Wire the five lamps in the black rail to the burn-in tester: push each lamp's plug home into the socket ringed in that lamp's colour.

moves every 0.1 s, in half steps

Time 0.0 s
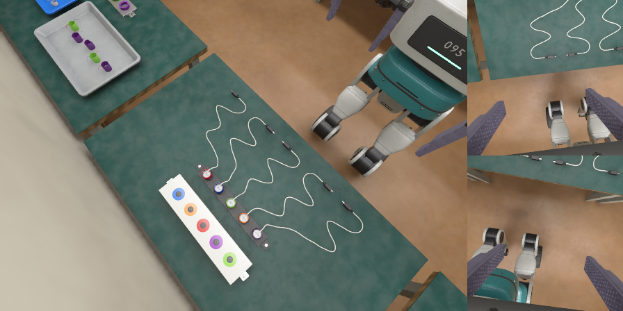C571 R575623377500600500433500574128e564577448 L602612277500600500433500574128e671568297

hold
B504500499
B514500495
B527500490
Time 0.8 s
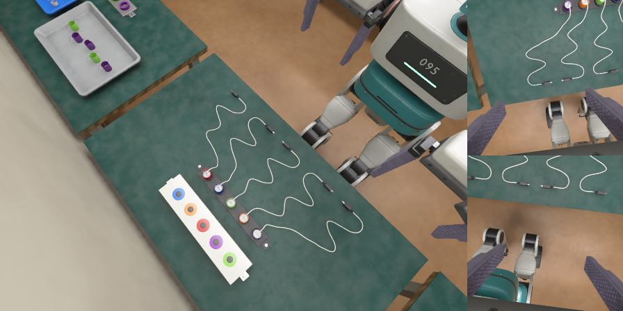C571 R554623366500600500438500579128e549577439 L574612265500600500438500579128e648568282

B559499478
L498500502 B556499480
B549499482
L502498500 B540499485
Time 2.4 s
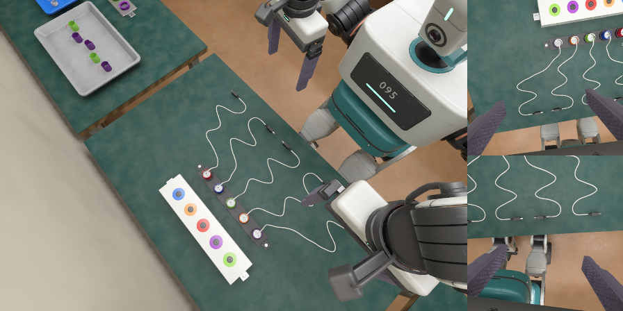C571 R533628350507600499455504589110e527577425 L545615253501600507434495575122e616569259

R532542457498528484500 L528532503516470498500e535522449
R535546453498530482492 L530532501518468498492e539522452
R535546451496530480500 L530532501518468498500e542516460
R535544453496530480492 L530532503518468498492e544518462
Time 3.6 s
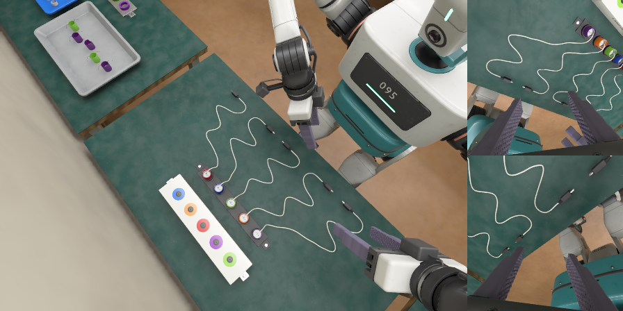C571 R556658317540588475529514595061e519580408 L564637254486589543402482504067e647589232

R531544451496530480500 L528532501518468498500e554548477
R531542451496530480492 L528530499518468498493e554556479
R531542451496532482500 L526530499518468498500e554558483
R531544451498532482492 L526530499518468498492
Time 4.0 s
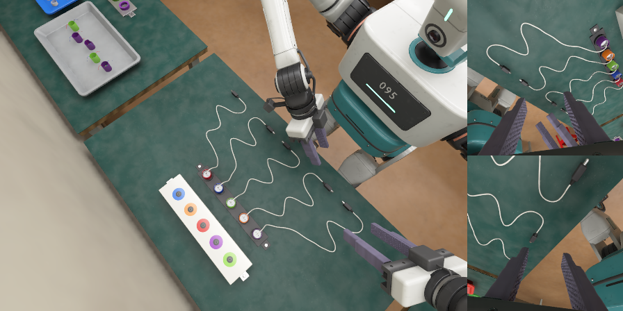C571 R563668306546581462552510585045e517582400 L570644254475583551404485477052e659601227

R531542451498530482500 L526532499518468498500
R529542451496530482494 L524532498518468496493e555562497
R527538454496528483500 L526530499517468496500e554560503
R522532462497524486497 L526530499516468498494
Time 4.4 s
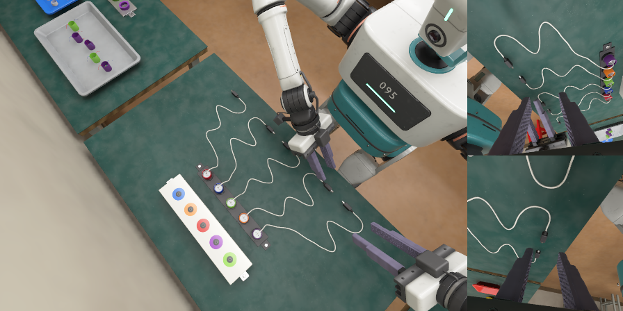C571 R569677296547573451570503571036e515585389 L576651254464576554413493452039e672614227

R517524471499518490500 L522526498516472500500
R510516481499512494500 L520524498514476497497
R505508490498506496500 L516518498510482497500
R502504496498504498500 L510512499508486499500
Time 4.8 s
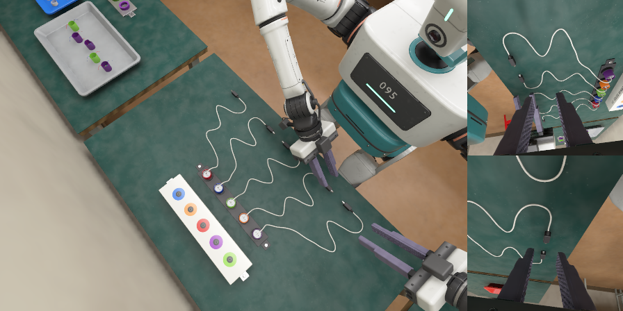C571 R571680292546571446576500565036e515587383 L580656253455571554423499437036e682624229

L506508501
hold
hold
hold
R505514494
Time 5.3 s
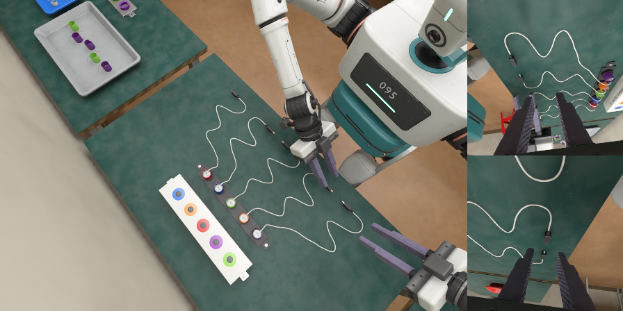C571 R571680292546571446576500564036e515587383 L581657253454571554424500435036e684626230

R509530491
R509540491
R509542491
R507534493
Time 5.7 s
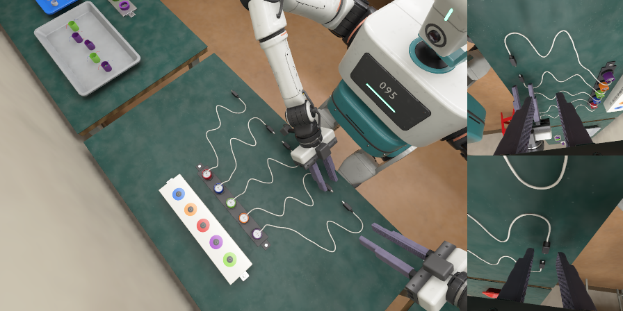C571 R573688290546571446576500565036e514592376 L581657253454571554424500436036e684626230

R502524496
R500512498
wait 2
R500500500500500500464
hold
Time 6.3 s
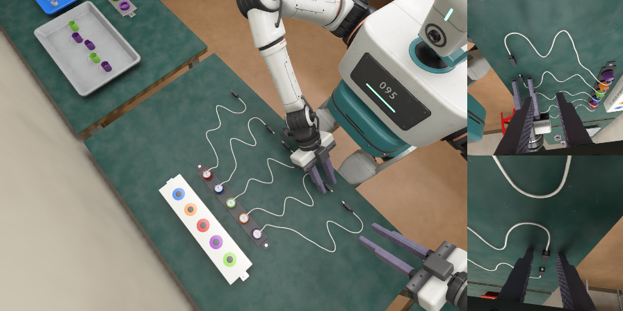C571 R573691289546570446576500565036e514594374 L581657253454571554424500436036e684626230

hold
hold
hold
hold
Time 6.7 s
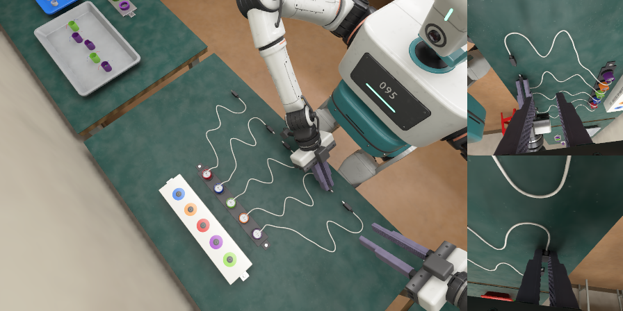C571 R573691289546570446576500565011e514594374 L581657253454571554424500436036e684626230

hold
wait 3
R496486500501496506500
R492470497501492512500
R488452495502486518500
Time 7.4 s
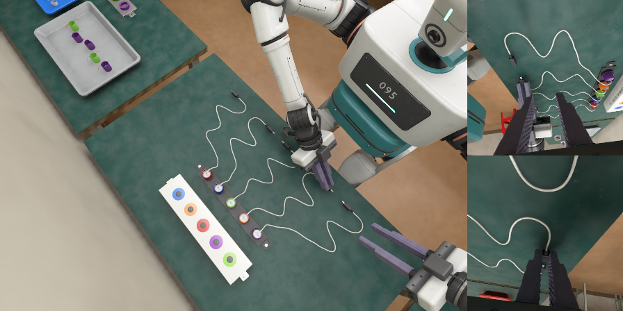C571 R573688289544573447574503567011e516590374 L581657253454571554424500436036e684626230

R482440496502484522500
R474436496501482526500
R469440493503480528500
R463448490503478528500e535460507
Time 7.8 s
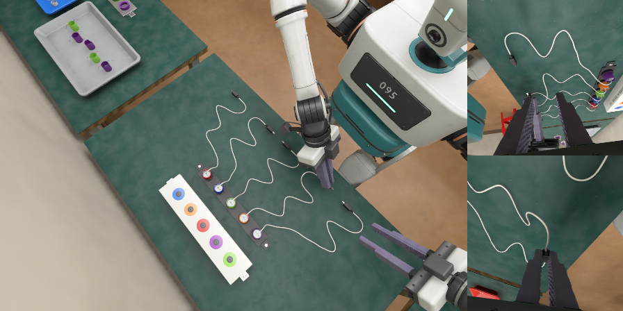C571 R567675288536582455562515577011e524577378 L581657253454571554424500436036e684626230

R457456490501478528500e530468505
R453464489501480528500e522478502
R447470491501480530500
R443476488501480530500
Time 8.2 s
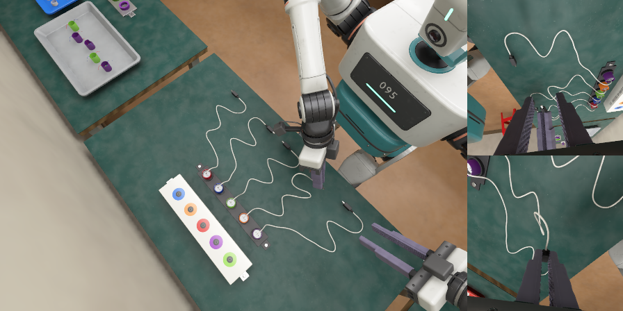C571 R556666286523589461544526586011e530572378 L581657253454571554424500436036e684626230

R441480488503480528500
R439482488503480528500
R437482488501480530500
R437482488501480530500
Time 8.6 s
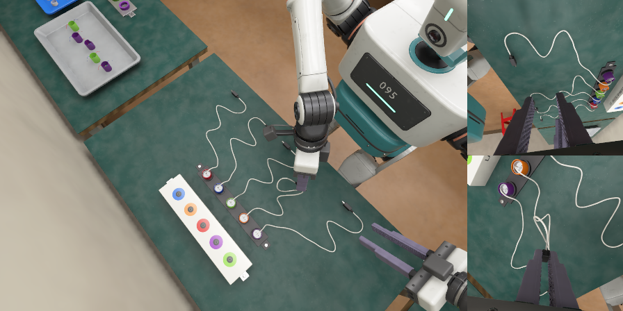C571 R543662283509593465523532592011e531571377 L581657253454571554424500436036e684626230

R435484488501480528500
R431488487501480528500e511496487
R427488487503480530500e511496487
R425488487503480530500e505502488
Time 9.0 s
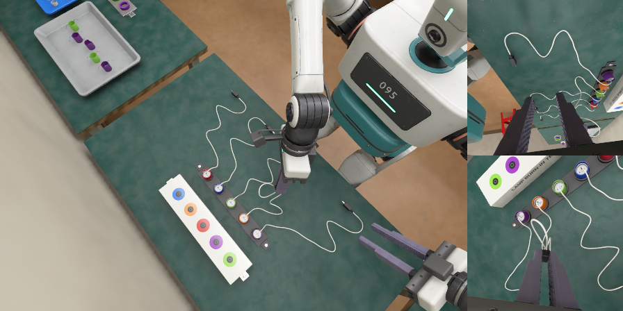C571 R527658281493594467501533594011e533571374 L581657253454571554424500436036e684626230

R423490487501482530500
R419492486501482530500
R419492484501480528500e484516494
R415494486501480528500e472524497
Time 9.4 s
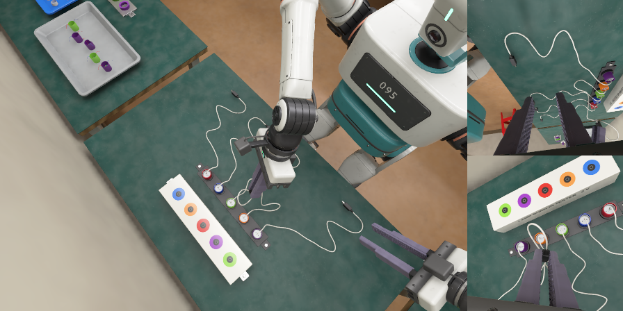C571 R509656278477592467479529593011e531573372 L581657253454571554424500436036e684626230

R411496485501480530500e466530501
R411496485501480530500e468530499 L500500500
R411498483501480530500e470534501
R411500483501480528500
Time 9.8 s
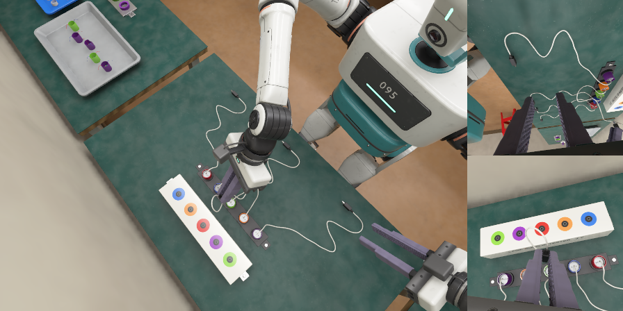C571 R489656275463585463459520589011e524581372 L581657253454571554424500436036e684626230

R415504486501480528500e474532499
R421518486501480530500e468540503
R431538487501480528500e464550502
R449556491500484524500e464556502
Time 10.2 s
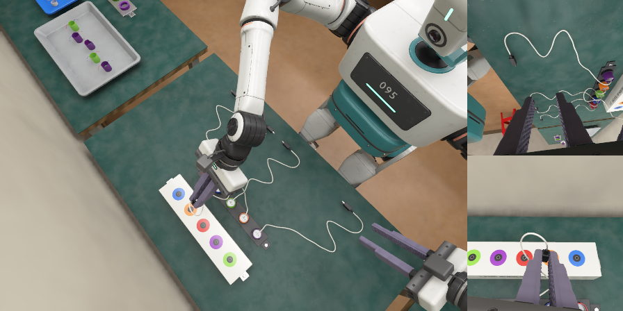C571 R472660272451577458442508581011e517590372 L581657253454571554424500436036e684626230

R467562493500488520500e472550501
R482550494501490514500e484534498
R492532499499494508500e490520501
R498516500500498504500e492516503
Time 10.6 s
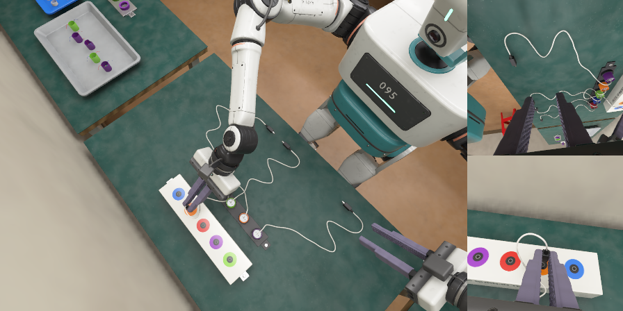C571 R467671271446571454436501577011e512598372 L581657253454571554424500436036e684626230

R498506500e492516503
hold
R500500500
R500500500
hold
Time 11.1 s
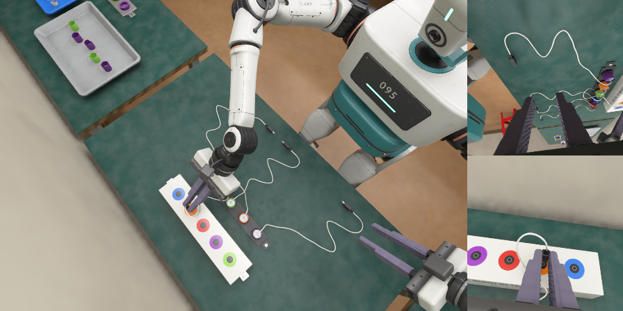C571 R466672271446571454436500576011e511601372 L581657253454571554424500436036e684626230

hold
R502506500
R504510498
R504510498
R502510500
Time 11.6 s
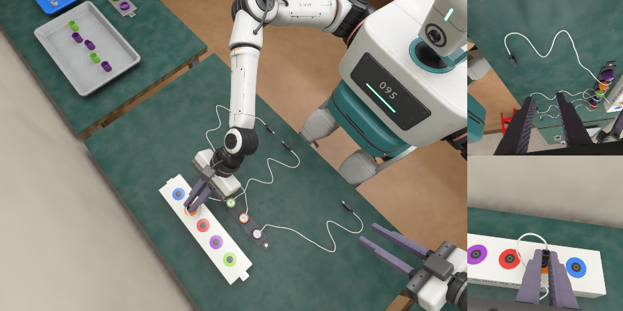C571 R467674271446571454436500577011e511601372 L581657253454571554424500436036e684626230

R502510500
R500510500
R500512500
R500516500
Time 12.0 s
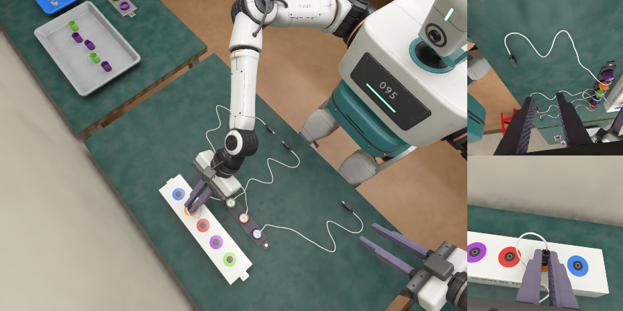C571 R467675271446571454436500576011e511602372 L581657253454571554424500436036e684626230

R500524502502500498500
R500534502505500494500
R500536500
R500538500505500494500
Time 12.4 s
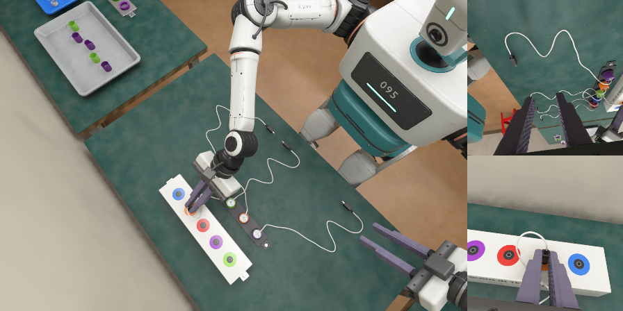C571 R467677271446571454436500577011e510603371 L581656253454571554424500436036e684626230

hold
hold
R500520500504500496500
R500508500502500498500
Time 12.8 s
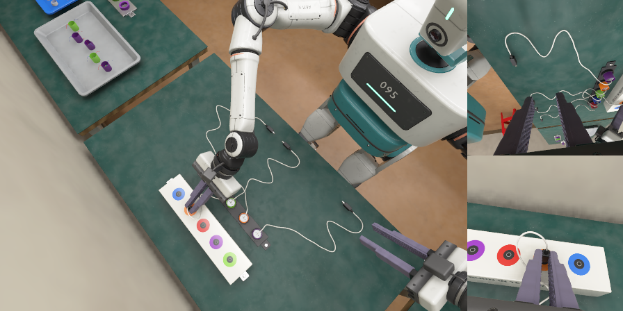C571 R467677271446571455436500577011e510603371 L581657253454571554424500436036e684626230

R500500500500498500500
R500494500
R498494500498500500500
hold
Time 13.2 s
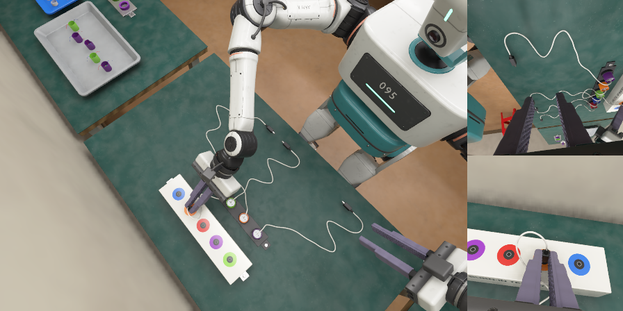C571 R467677271447571454435500576011e510603372 L581657253454571554424500436036e684626230

hold
R500494500500500502519 L500500500
hold
hold
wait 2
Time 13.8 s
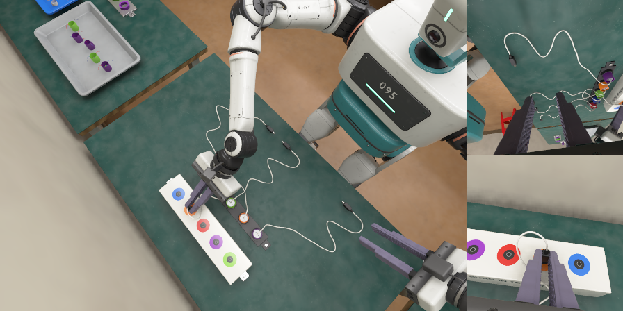C571 R467677271446571454435500576011e510603372 L581657253454571554424500436036e683626230

hold
R500496500
hold
R502502502
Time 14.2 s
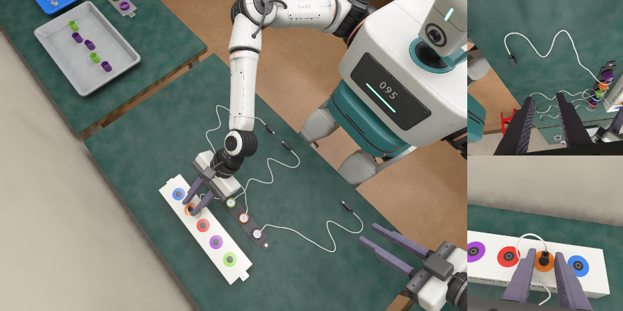C571 R467676271446570454435500576030e510603372 L581657253454571554424500436036e683626230

R509486507500504496500
R519466516499508490500
R530448527498512484500
R539440538498516478500
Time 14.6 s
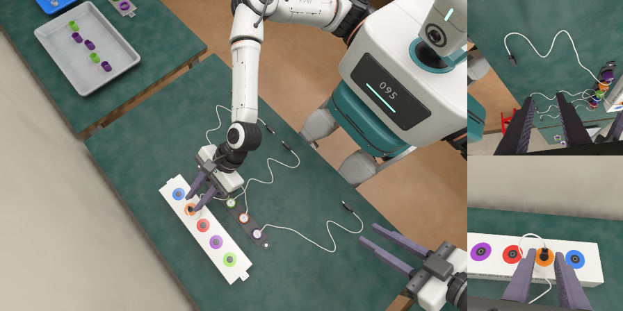C571 R471669274448574456440505580030e511598376 L581657253454571554424500436036e683626230

R542450544499518472500
R542470546499520468500e502474536
R540488548499522468500
R538496548499522468503
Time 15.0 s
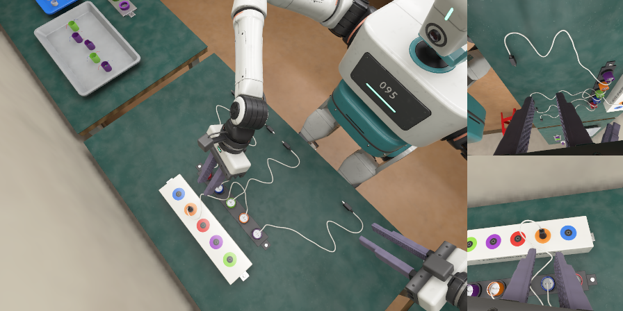C571 R480662284460583462456519588030e511592384 L581657253454571554424500436036e684626230

R537504550499522468500
R536504548499522470500
R536506548499522470500
R536506548499522468500
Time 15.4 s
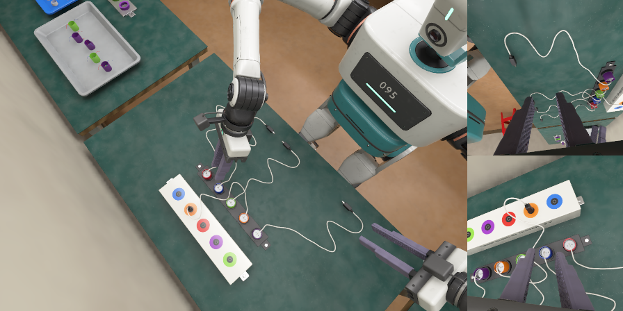C571 R488662295474591466477528593033e510593393 L581657253454571554424500436036e684626230

R536506546497520468500
R536506546497520470500
R536504546499522470500e498506542
R536502546499522470500e500506542
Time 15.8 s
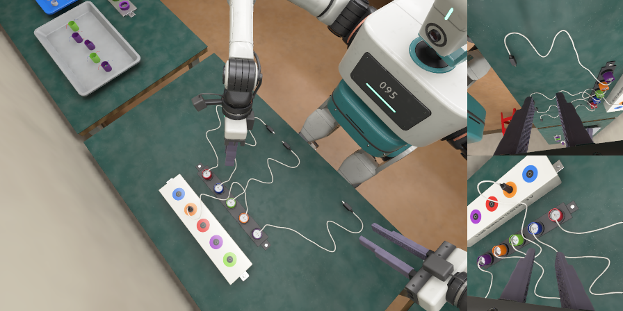C571 R496663305491594467500534594033e509595403 L581657253454571554424500436036e684626230

R538504546499520468500e499512548
R536504546499520468500
R536502546499522470500
R538502546499522470503
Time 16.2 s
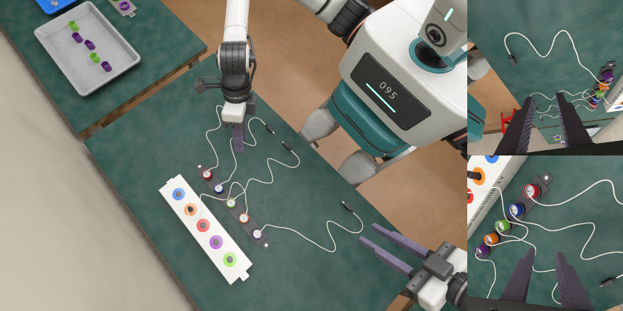C571 R505664315508593465524532592033e509599414 L581657253454571554424500436036e684626230

R536502544499520470500
R534504543497520468500
R534506543497520468500
R536510544499520470500
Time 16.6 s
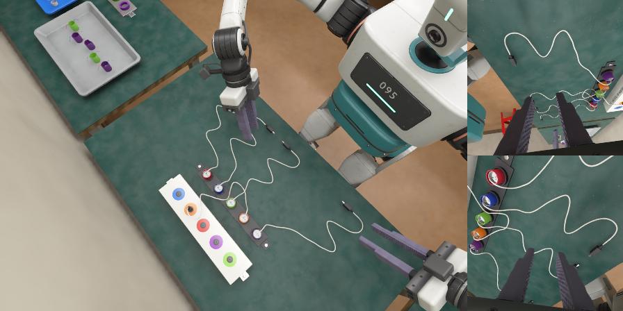C571 R513665325524589460546526585036e510605426 L581657253454571554424500436036e684626230

R536514544499522470500
R534520543499522470500e519532556
R534528541499520468500e521536554
R534534541499520468500e525544557
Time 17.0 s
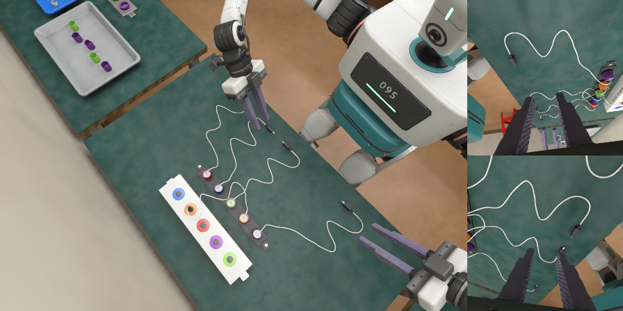C571 R521669335537581454564514575036e514613439 L581657253454571554424500436036e684626230

R530542539499520472500e527544553
R527546535498518476500e528536545
R520538524498512482500
R511524515499506488500
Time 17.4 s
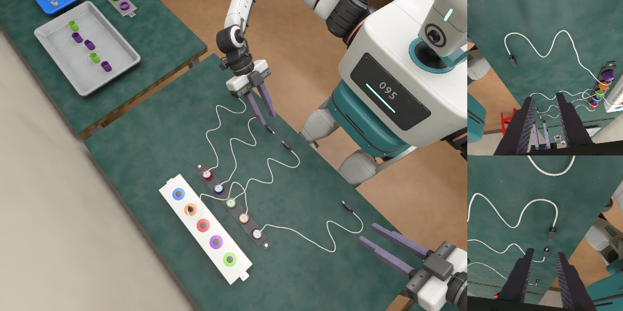C571 R527678342545572447575502566036e520621449 L581657253454571554424500436036e683626230

R505514509501504494500
R502506504
hold
R500500500
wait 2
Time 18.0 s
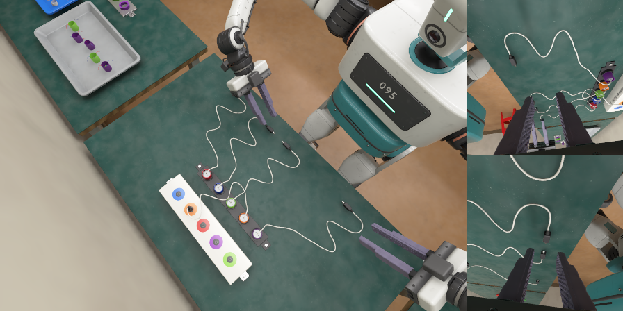C571 R527680343545571446576500565036e521623450 L581657253454571554424500436036e683626230

R505516494
R507532491
R509540489
R509542491
